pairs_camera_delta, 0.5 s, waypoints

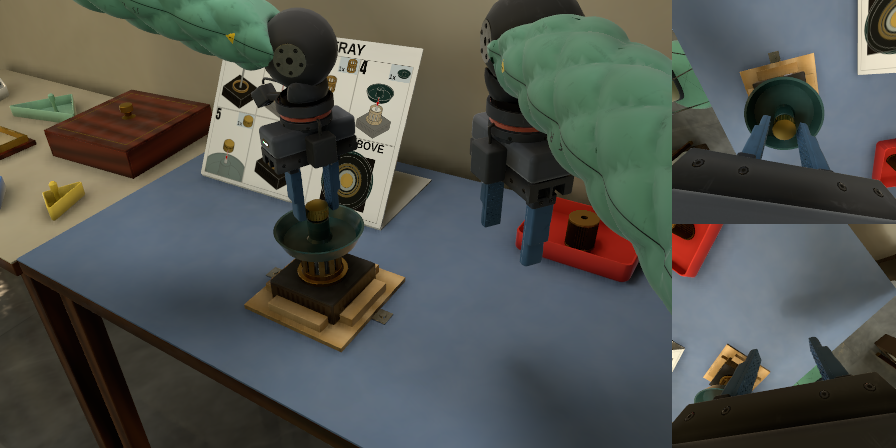R 186 10 638, 7 83 55, 31 51 -80, 68. L -27 -26 792, 7 83 55, 87 -32 37, 38. Base. Camera 570, -7 -83 -55

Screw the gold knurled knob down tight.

R: position x=+0 y=+0 z=+1 | L: position x=+0 y=+0 z=+0 rotation rx=+0.0 ry=+0.7 rz=+0.7 grip=-38 | base forward=+0 left=+0 turn_left=+0.0
